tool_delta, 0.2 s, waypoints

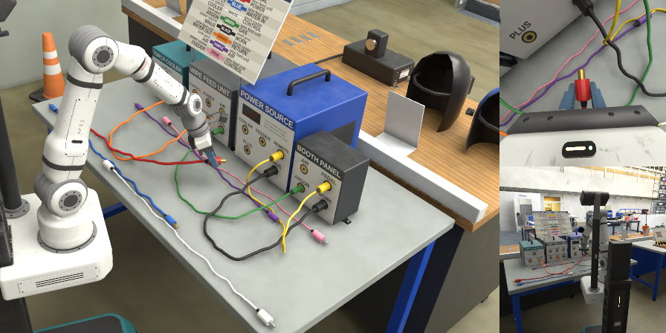R -35 1062 1488, 39 92 5, 14 -1 -99, 26. Base. Camera 1162, 4 59 81, 100 -7 0

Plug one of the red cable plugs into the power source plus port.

R517479505508500482474 B500500500
